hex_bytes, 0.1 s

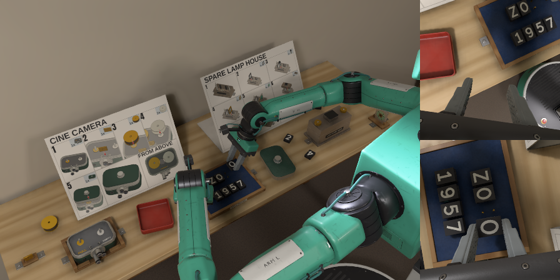R 59 1234 1055, -33 92 -20, -50 1 87, 36. L -65 1149 822, 2 93 36, 100 -1 -5, 52. Base. Camera 1298, -1 73 69, 100 2 0

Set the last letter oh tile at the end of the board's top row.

8057F9816800800800BE6800800800800800800881800800800
